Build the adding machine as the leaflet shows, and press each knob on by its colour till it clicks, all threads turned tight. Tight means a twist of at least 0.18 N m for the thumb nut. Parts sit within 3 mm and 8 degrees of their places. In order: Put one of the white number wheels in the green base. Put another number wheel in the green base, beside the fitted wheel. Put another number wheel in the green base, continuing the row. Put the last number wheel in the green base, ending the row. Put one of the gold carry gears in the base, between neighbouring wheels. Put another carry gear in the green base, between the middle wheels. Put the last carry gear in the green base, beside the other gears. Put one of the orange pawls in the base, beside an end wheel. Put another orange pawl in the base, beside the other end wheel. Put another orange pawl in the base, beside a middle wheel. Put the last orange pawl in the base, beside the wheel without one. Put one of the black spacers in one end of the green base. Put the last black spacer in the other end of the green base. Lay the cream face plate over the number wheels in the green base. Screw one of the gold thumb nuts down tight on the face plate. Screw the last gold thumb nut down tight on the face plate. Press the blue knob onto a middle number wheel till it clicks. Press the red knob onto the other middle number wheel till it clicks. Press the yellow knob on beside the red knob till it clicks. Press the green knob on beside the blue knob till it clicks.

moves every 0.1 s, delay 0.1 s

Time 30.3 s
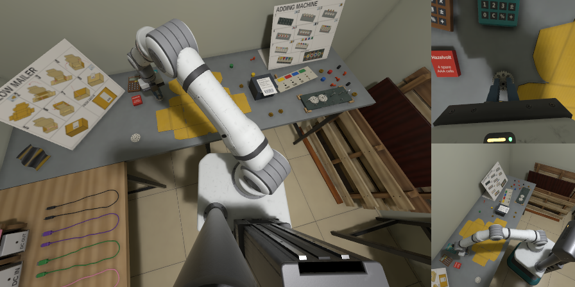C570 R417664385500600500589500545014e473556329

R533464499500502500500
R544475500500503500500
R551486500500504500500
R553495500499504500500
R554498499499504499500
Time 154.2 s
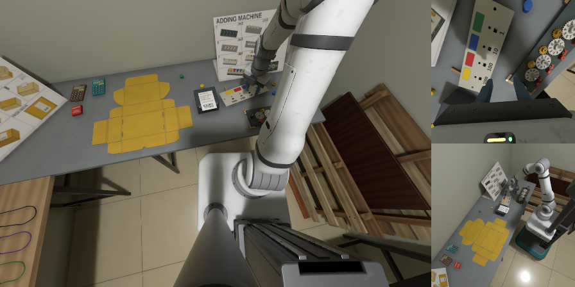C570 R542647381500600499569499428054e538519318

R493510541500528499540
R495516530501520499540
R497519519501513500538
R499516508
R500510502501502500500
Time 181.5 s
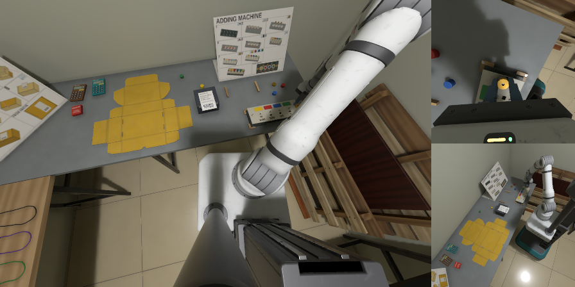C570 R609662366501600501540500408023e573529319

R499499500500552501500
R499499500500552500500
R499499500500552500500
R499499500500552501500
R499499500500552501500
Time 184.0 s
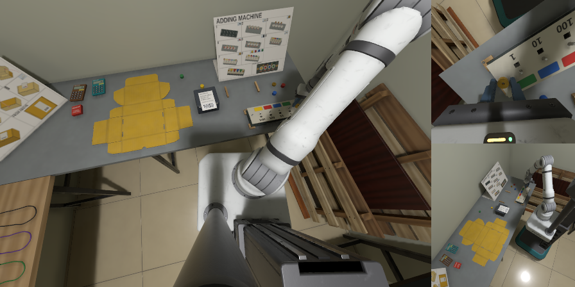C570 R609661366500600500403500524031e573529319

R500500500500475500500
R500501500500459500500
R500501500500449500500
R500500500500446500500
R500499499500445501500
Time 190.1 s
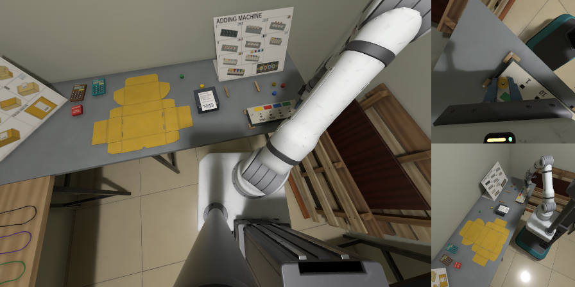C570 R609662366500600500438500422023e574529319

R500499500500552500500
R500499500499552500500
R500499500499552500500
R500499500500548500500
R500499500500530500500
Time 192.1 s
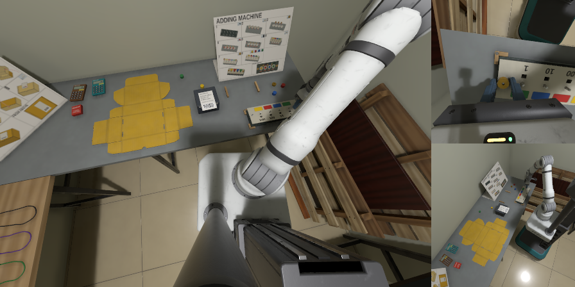C570 R609662366500600500414500449031e574529319

R500500500501446501500
R500500500501446501500
R500500500500445500500
R500499500500445500500
R500500500500446500500
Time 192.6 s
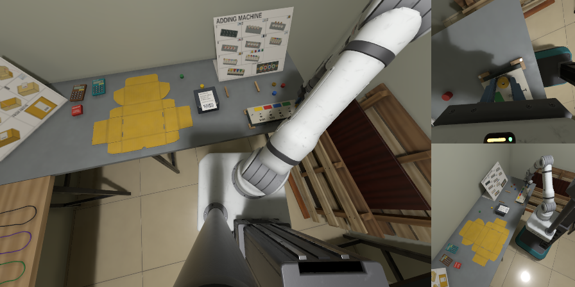C570 R609662366500600500510500400031e574529319

R501500499500446500500
R500500500500445500500
R500499500501445500500
R500500500501446500500
R500500499500446500500
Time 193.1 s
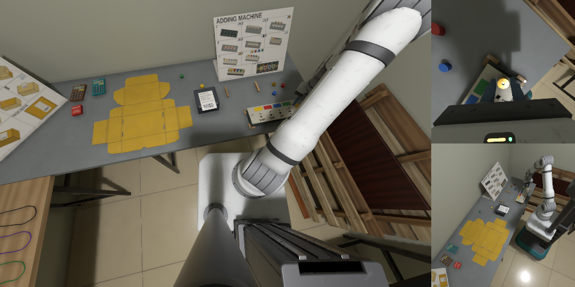C570 R609662366500600501585500448031e574529319

R500500500500445500500
R500500500500445500500
R500500500500446500500
R500499500500446500500
R500499500500445500500
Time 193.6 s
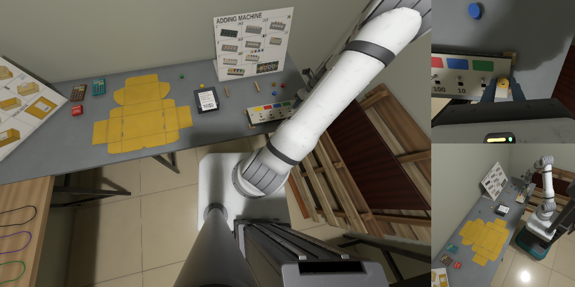C570 R609662366500600500584500555031e574529319

R500500500501445500500
R500500500501446500500
R500500500500446500500
R500500500500445500500
R500500500500445500500
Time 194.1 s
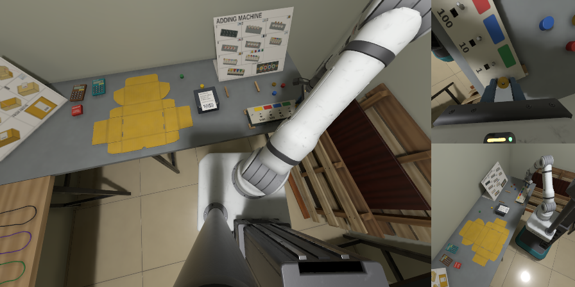C570 R609662366500600500506500600031e574529319

R500500500500450500500
R500499500501469500500
R500500500501489500500
R500500499500498500500
hold
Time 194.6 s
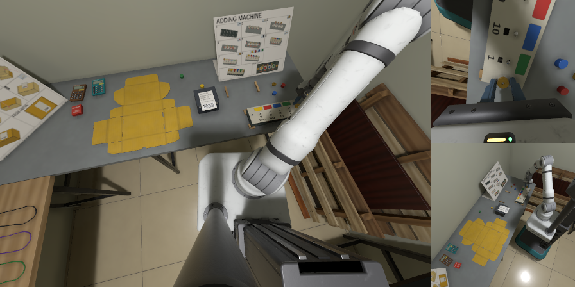C570 R609662366500600500449500586031e574529319

hold
R500499500500500500469
hold
hold
R500500500
R500500500500504500500
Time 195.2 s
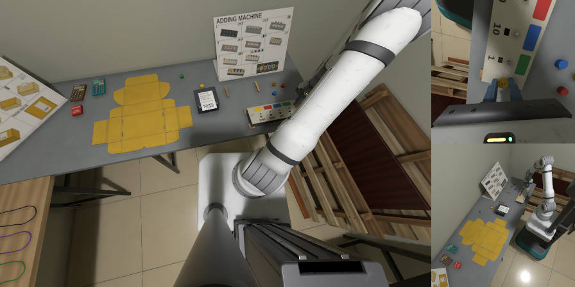C570 R609661366500600500449500586023e574529319

R500500500500522500500
R500500500500542500500
R500500500500550500500
R500500500500552500500
R500500500500552500500
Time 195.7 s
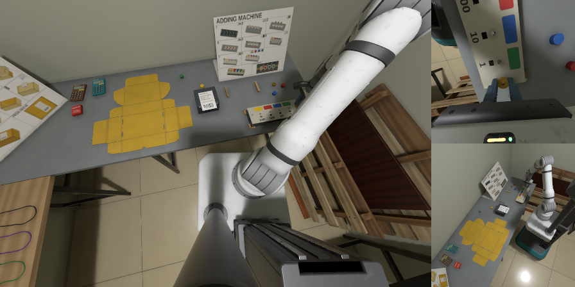C570 R609661366500600500498500600023e574529319

R500500500499552500500
R500500500499552500500
R500500500499552500500
R500500500500552500500
R500500500500552500500
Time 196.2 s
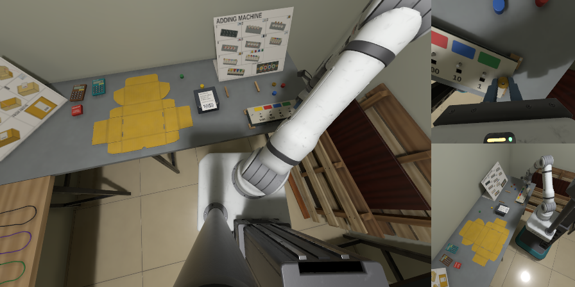C570 R609662366500600500582499557023e574529319

R500500500500552500500
R500500500500552500500
R500500500499552500500
R500500500499552500500
R500500500500552500500
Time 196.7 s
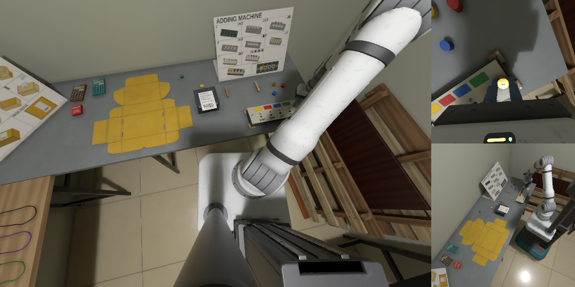C570 R609662366500600500593500463023e574529319

R500500500500552500500
R500500500500552500500
R500500500500552500500
R500500500500552500500
R500500500500552500500
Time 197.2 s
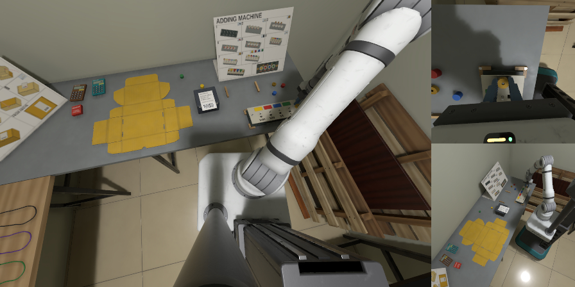C570 R609662366500600500521500402023e574529319

R500500500500552500500
R500500500500552500500
R500500500499552500500
R500499500499552500500
R500499500500552500500
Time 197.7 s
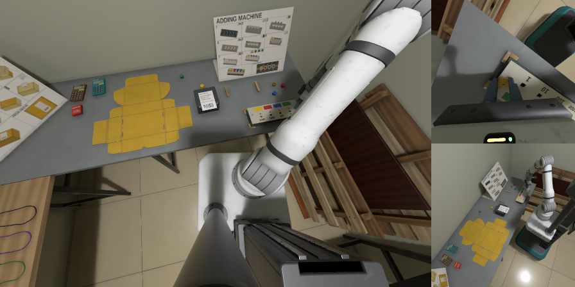C570 R609662366500600501430500428023e574529319

R500499500500552500500
R500499500500552500500
R500499500500548500500
R500499500500530500500
R500499500500511500500
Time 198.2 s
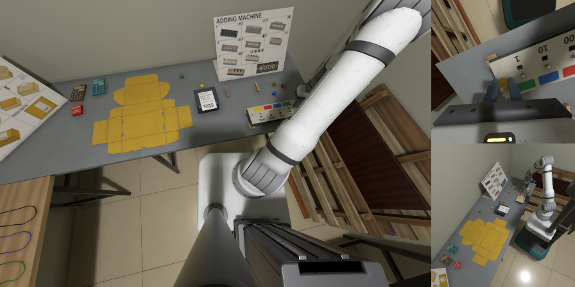C570 R609662366500600501401500516023e574529319

hold
hold
R500499500500500500510
R500499500500500500508
hold
hold
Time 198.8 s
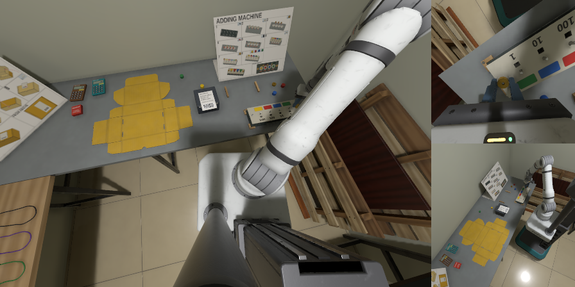C570 R609661366500600501403500526033e574529319

R500500500499498500500
R500501500500492500500
R500501500500483500500
R500500499500467500500
R499500500500452500500
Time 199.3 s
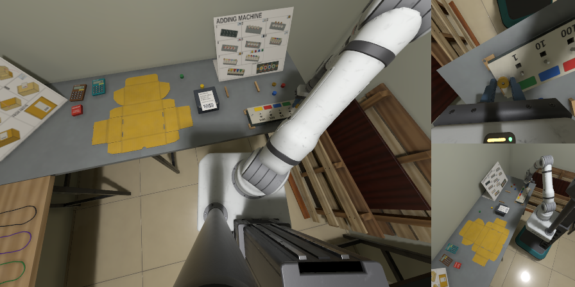C570 R609662366500600500400500506031e574529319

R499500500500446500500
R500500500500445501500
R500500500500445501500
R500500500501445500500
R500500500501445500500
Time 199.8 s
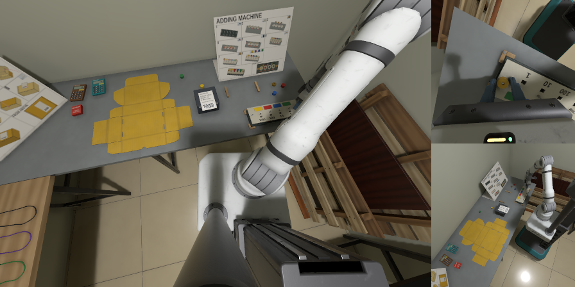C570 R609662366500600500434500425031e574529320

R500499499500445500500
R500500500500445500500
R500500500500445500500
R500500500500445500500
R500499500500445500500
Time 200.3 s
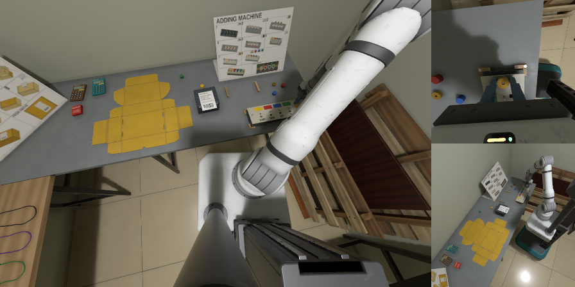C570 R609662366500600500531500405031e574529319

R500499500500445500500
R500500500500445500500
R500500500500445500500
R500500500500445500500
R500500500500445500500
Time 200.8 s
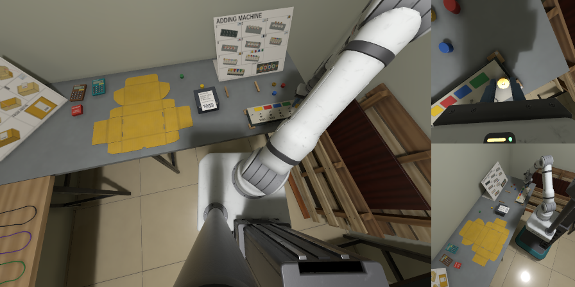C570 R609662366500600500598500479031e574529320

R500500500500445501500
R500500500500445501500
R500500500501445500500
R500500500501445500500
R500499499500449500500
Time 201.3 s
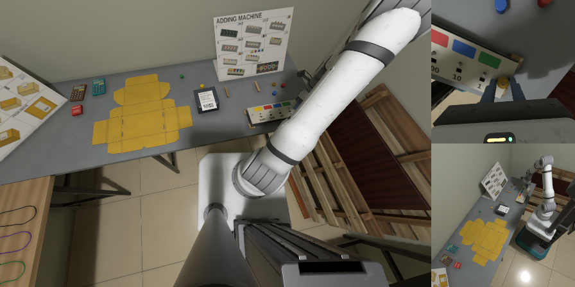C570 R609662366500600500568500574031e574529320

R500500499500468500500
R500500500
hold
hold
R500500500500500500469
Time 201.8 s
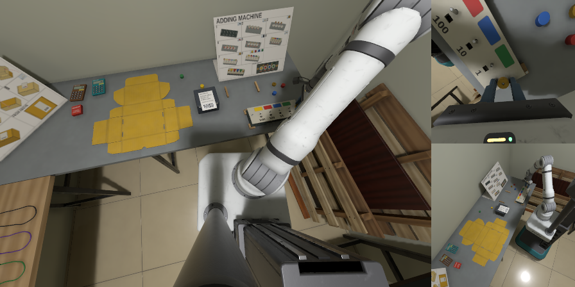C570 R609662366500600500525500597031e574529320

hold
hold
hold
hold
hold
R500499500500511500500
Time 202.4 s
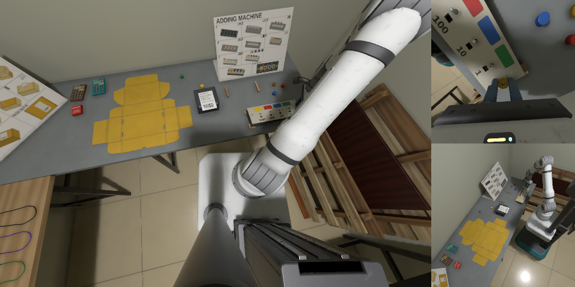C570 R609662366500600500525500597023e574529320

R500499500500531500500
R500499500500546500500
R500499500500550500500
R500499500499550500500
R500499500499550500500
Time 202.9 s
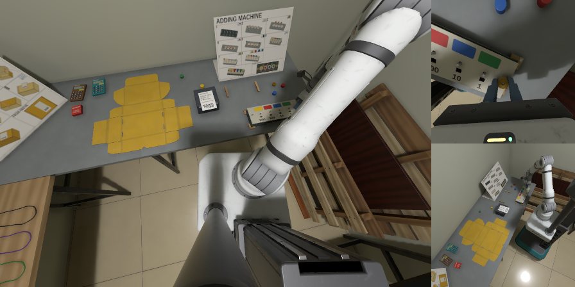C570 R609662366500600501581500559023e574529319

R500499500499550500500
R500499500500550500500
R500499500500550500500
R500499500500550500500
R500499500499550500500
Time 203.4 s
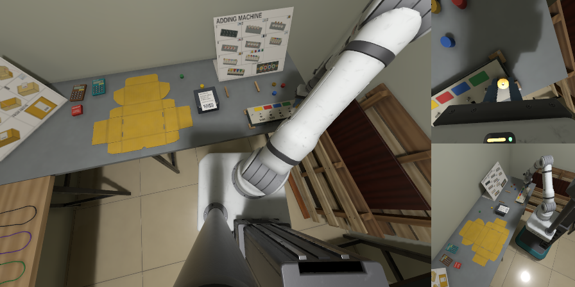C570 R609662366500600501595500469023e574529319

R500499500499550500500
R500499500500550500500
R500499500500550500500
R499499500500550500500
R499499500500551500500
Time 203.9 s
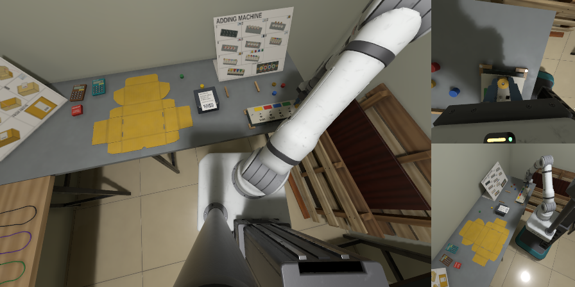C570 R609662366500600500531500405023e574529320

R499499500499551500500
R499499500499550500500
R499499500500538500500
R500499500500519500500
hold
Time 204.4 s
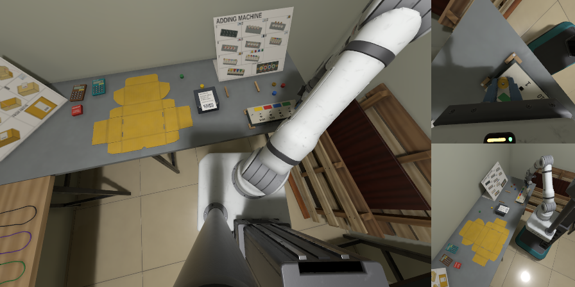C570 R609662366500600500452500412023e574529320

hold
R500499500500510500500
R500499500500518500500
R500499500500513500500
hold
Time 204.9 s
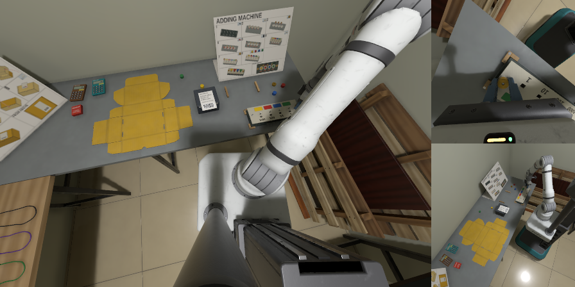C570 R609662366500600500438500422023e574529319

hold
R500499500500511500500
R500499500500518500500
R500499500500513500500
R500499500500506500500
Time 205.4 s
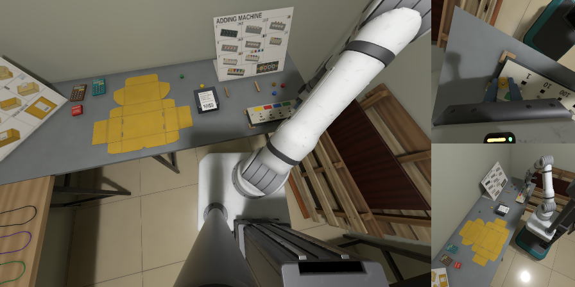C570 R609662366500600501426500433023e574529319

hold
hold
R500499500500501500510
hold
hold
hold
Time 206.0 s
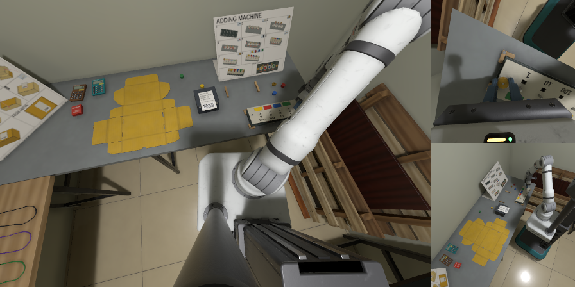C570 R609662366500600501425500434027e574529319

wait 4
R499501500
hold
hold
hold
R500493499
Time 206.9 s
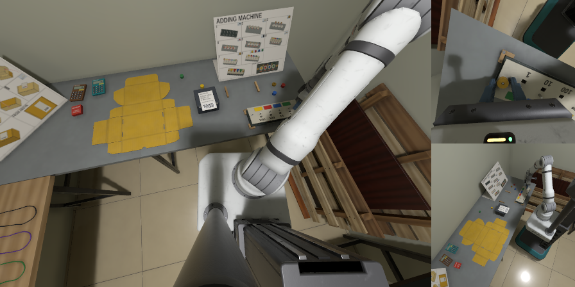C570 R609662366500600501424500435033e574529320

R499486502500498500500
R495483511500487500500
R490485523500475500509
R486490531500467500500
R484495533500463500500
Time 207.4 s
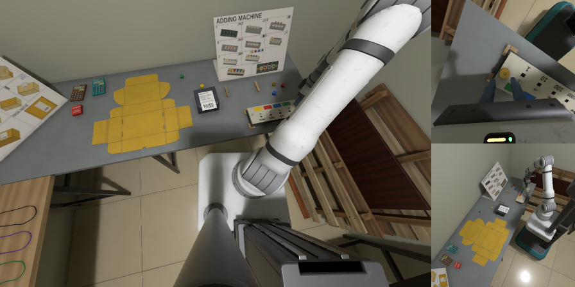C570 R605655372500600500443500418036e569528320

R484499534500462500500
R484500534500462500500
R484500534500463500500
R484499534501463501500
R484500534501462501500
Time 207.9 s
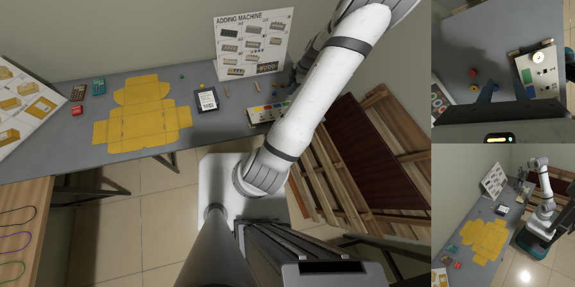C570 R597654391500600500511500401042e565533330

R484501534501462500500
R484505533500463500500
R485510531500466500500
R489517525501474500500
R493521516501482500500
